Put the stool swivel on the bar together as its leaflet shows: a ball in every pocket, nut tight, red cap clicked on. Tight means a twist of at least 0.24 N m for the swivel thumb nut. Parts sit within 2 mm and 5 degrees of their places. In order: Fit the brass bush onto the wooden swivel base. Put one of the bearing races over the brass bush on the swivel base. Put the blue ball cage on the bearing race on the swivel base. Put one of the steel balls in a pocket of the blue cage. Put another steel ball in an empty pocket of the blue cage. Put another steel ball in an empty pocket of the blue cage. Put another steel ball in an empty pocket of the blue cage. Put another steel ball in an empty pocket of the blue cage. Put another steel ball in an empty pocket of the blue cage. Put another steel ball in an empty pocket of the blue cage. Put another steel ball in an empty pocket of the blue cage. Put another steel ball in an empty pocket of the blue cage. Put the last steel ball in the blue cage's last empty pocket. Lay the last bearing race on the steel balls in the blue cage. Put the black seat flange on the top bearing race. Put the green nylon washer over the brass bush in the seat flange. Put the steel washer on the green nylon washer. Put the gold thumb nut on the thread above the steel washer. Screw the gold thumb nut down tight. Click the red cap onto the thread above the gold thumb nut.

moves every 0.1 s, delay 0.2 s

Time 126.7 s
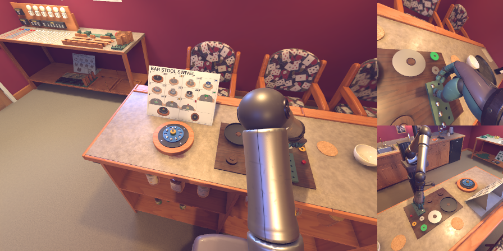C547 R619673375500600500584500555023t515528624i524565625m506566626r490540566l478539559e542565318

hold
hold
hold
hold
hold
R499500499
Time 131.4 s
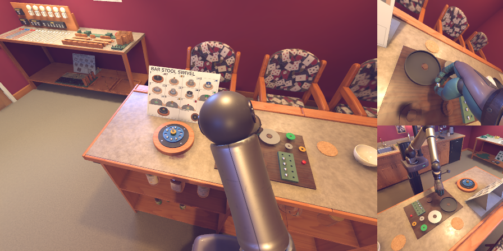C547 R569668385500600500558500581008t516535624i523557624m506559626r490543556l478541551e518557305

R433492511500486500500e471505485
R434492511500486500500e473506486
R433492511500486501500e475507487
R433492511500486501500e479507489
R433492511500486501500t498507498
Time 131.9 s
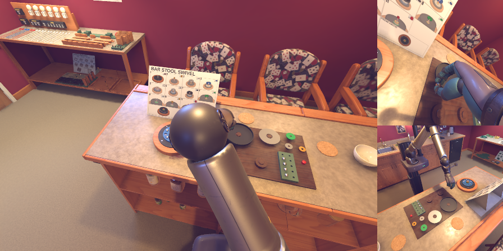C547 R539664390501600500540500592008t516535624i523557624m506559626r490543556l478541551e505559298

R434492511500486500500
R435492511500486500500
R439492510501487500500
R445494509501488501500
R458499506500491501500
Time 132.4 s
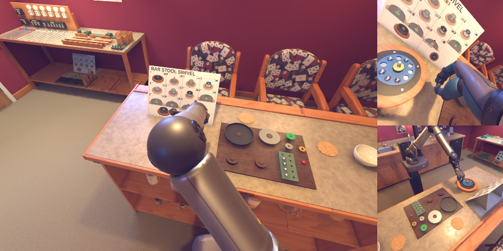C547 R509661396500600500519500598008t515535624i523557624m506559626r490543556l478541551e497562294

R471504504500494501500
R485512502500497500500
R493516500
R498513499
hold
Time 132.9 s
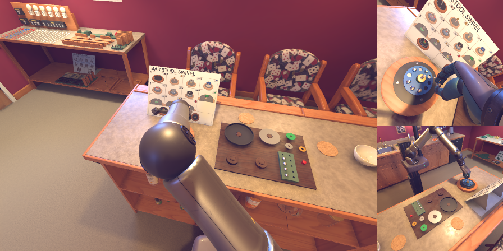C547 R492662400500600500506500600008t515535624i523557624m506559626r490543556l478541551e493566295

R501501499
hold
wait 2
Rt499508498m500493497
Rt499509498m500492497
Rt499509497
